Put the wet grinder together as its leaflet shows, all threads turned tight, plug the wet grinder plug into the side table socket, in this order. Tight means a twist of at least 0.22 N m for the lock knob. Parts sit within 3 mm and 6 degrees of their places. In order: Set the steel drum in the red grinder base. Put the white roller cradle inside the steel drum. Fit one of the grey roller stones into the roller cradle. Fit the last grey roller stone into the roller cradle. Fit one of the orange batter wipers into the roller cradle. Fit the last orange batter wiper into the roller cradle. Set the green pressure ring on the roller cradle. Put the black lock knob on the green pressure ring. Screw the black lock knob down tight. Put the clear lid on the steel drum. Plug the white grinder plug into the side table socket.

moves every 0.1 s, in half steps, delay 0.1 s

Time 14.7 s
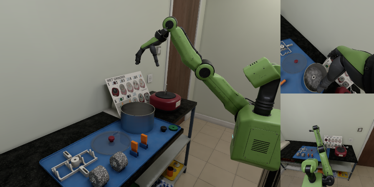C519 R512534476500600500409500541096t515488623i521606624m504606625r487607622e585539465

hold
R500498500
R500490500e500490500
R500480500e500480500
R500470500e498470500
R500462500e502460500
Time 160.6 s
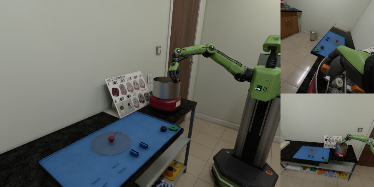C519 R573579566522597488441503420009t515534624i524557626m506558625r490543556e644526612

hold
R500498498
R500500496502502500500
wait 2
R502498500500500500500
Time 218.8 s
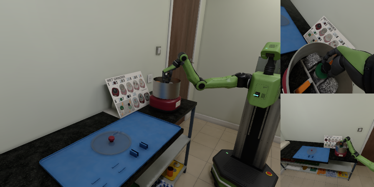C519 R557585578500600500401500516007t497531624i534562625m506544570r490541562e628591589

Rt513507499i491491497
Rt514509498i491491496
Rt515510497i491491496
Rt515511497i491490496
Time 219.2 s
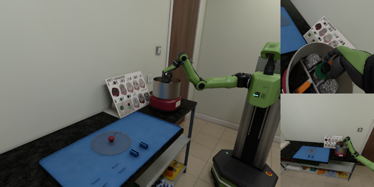C519 R557585578500600500401500516015t502526624i528567626m506544570r490541562e628591589

Rt514513497i491489497
Rt512514497i493487497
Rt511515496
Rt504499499i498502499
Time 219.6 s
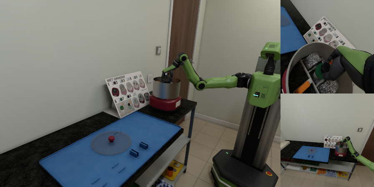C519 R557585578500600500401500516020t513522625i516571626m506544570r490541562e628591589

Rt501496499i499505499
Rt499496500i501505500
Rt493498500i507502500
Rt485503500i514497500
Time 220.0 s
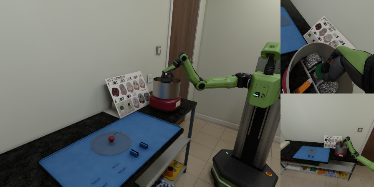C519 R557585578500600500401500516027t514519624i516576625m506544570r490541562e627591589

Rt481508500i518492500
Rt485510499i513491500
Rt496511500i505490500
Rt506513500i496488498
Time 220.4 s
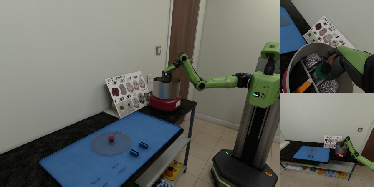C519 R557585578500600500401500516015t494526624i535567625m506544570r490541562e628591589

Rt511514500i492486497
Rt513509500i493490497
Ri493490497
Rt513508499i492491497
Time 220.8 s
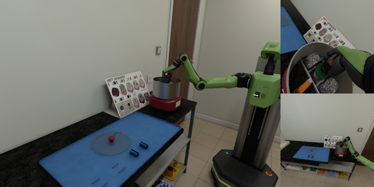C519 R557585578500600500401500516008t497531625i533563625m506544570r490541562e628591589

Rt513509498i491491496
Rt514509497i491491496
Rt515511497i491490496
R502500500t515512497i492489497
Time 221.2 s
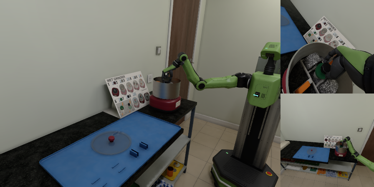C519 R557585578500600500401500516016t504525624i526568625m506544570r490541562e628591589

Rt513514497i492488497
Rt511515496
Rt504500500i496501500
Rt502497500i499504500
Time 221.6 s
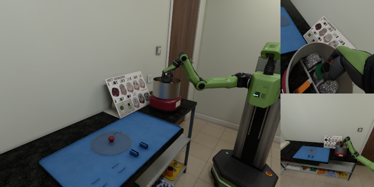C519 R557585578500600500401500516021t514522625i515571626m506544570r490541562e628591589

Rt501496500i500505500
Rt496497499i504503499
Rt488501500i512499500
Rt482506500i517494500
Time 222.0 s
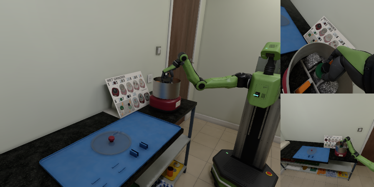C519 R557585578500600500401500516027t512518624i518575625m506544570r490541562e628591589

Rt483510499i516491500
Rt491510499i508491499
Rt502512500i499489499
Rt509514500i493486498
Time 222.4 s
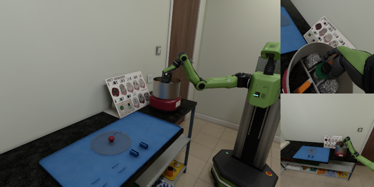C519 R557585578500600500401500516012t494528624i535566625m506544570r490541562e628591589

Rt511513499i492487497
Rt512508500i493490497
Rt513508500i493491497
Rt514508499i492491496
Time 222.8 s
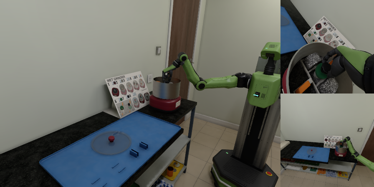C519 R557585578500600500401500516008t497530624i533563626m506544570r490541562e628591589

Rt514509498i491491496
Rt515510497i490491496
Rt515511497i491490496
Rt514513497i492488497
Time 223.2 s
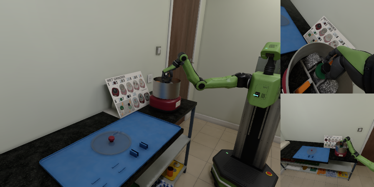C519 R557585578500600500401500516017t505524624i524569626m506544570r490541562e628591589

Rt513514497i494487497
Rt510515496i496486497
Rt503498499i497502499
Rt500495499i499505500
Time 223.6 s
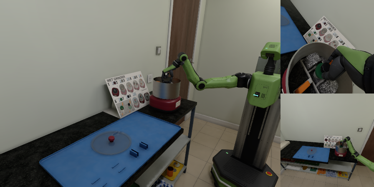C519 R557585578500600500401500516020t515522625i515571626m506544570r490541562e628591589

Rt498496500i502505500
Rt491499500i509502500
Rt484504500i516496500
Rt481509500i518491500
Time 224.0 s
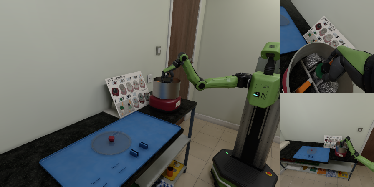C519 R557585578500600500401500516027t509518624i521575626m506544570r490541562e628591589

Rt487510500i511490500
Rt498511500i503490499
Rt508514500i495488498
Rt511514499i492486496
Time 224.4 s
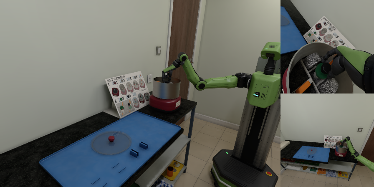C519 R557585578500600500401500516010t495530624i534564625m506544570r490541562e628591589

Rt512509500i492490497
Rt512508500
R500500500t513508499i492491497
Rt514509498i492491496
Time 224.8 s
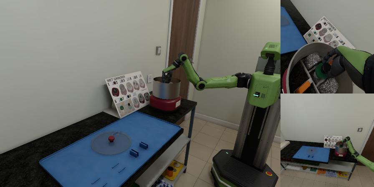C519 R557585578500600500401500516010t498529625i532563625m506544570r490541562e628591589

Rt515510497i491491496
Rt515511497i491490496
Rt514513497i491489497
Rt513515497i493488497
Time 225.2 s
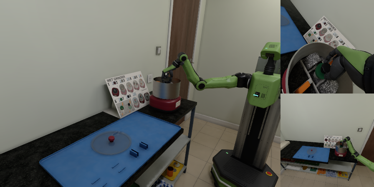C519 R557585578500600500401500516019t507523625i523569625m506544570r490541562e628591589

Rt511516496i495487497
Rt504500499i497502500
Rt502496499i499505500
Rt499496500i500505500
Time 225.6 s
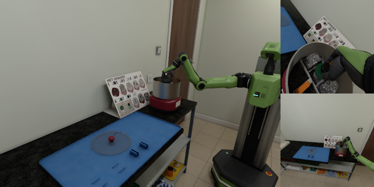C519 R557585578500600500401500516022t515521625i515572626m506544570r490541562e628591589

Rt494498500i505503500
Rt486502500i513498500
Rt481507500i518493500
Rt484510499i515491500
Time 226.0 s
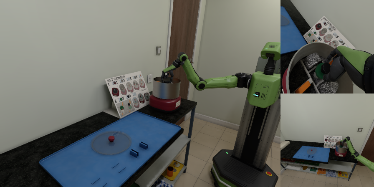C519 R557585578500600500401500516025t505519625i524574626m506544570r490541562e628591589

Rt493511499i506491499
Rt504513500i497488498
Rt510514500i492486497
Rt513509501
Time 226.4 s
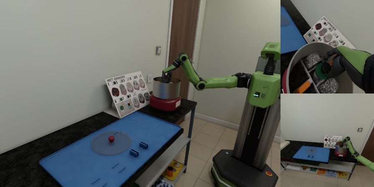C519 R557585578500600500401500516007t496531624i533563625m506544570r490541562e628591589

Rt512508500
Rt513507500i493491497
Rt513507498i491491496
Rt514508498i491491496
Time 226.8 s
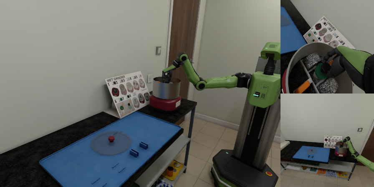C519 R557585578500600500401500516010t499529625i531565626m506544570r490541562e628591589

Rt515509497i491490496
Rt514511497i491489496
Rt514513496i492488496
Rt512514496i494487496
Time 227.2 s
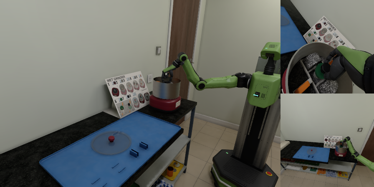C519 R557585578500600500401500516019t509523624i521570626m506544570r490541562e628591589

Rt505500500i495501500
Rt503497500i498503500
Rt501496500i500505500
Rt498497500i504503500
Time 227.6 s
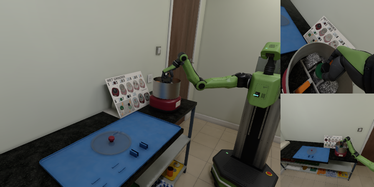C519 R557585578500600500401500516023t515520624i515573625m506544570r490541562e628591589

Rt489500500i510500500
Rt482505500i516495500
Rt482509499i517492500
Rt490510500i510491500
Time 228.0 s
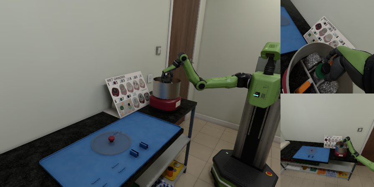C519 R557585578500600500401500516022t501521625i529572626m506544570r490541562e628591589

Rt500512500i501489499
Rt508514500i493487498
Rt511514499i492486496
Rt512509500i493490497
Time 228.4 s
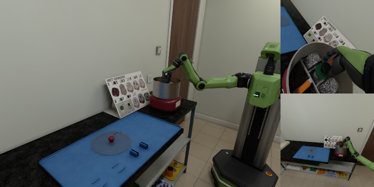C519 R557585578500600500401500516008t496531624i533563625m506544570r490541562e628591589

Rt513508500i493491497
Rt513507499i492492497
Rt514509498i491492496
Rt515510497i491491496
